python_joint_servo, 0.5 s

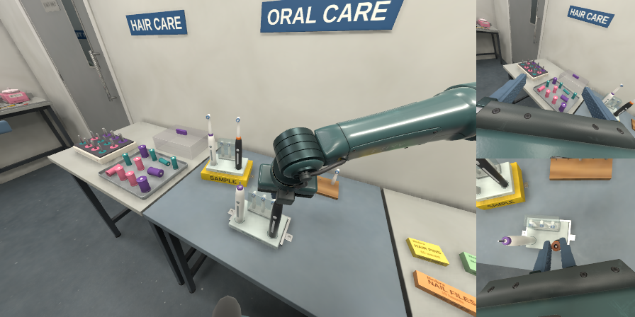R joints 119 34 -112 127 -101 79 107, 419 -127 198, 44 -11 -89, -24 -97 0, 18. L joints 6 49 48 133 -125 79 15, 413 464 392, 97 11 -19, 12 -99 4, 110. Torso joints 375. Base. Head -3 34. Camera 118 -5 521, 82 -4 -57, -5 -100 0
right.servo_j([2.069, 0.599, -1.962, 2.225, -1.767, 1.374, 1.867])
right.gripper.move(0.018)
left.servo_j([0.109, 0.859, 0.838, 2.329, -2.181, 1.383, 0.261])
left.gripper.move(0.110)
torso.move(0.375)
base.move(0.000, 0.000, 0.000)
head.move(-0.052, 0.601)

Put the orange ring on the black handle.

right.servo_j([2.036, 0.593, -1.984, 2.230, -1.815, 1.361, 1.892])
right.gripper.move(0.015)
left.servo_j([0.109, 0.859, 0.836, 2.329, -2.181, 1.383, 0.262])
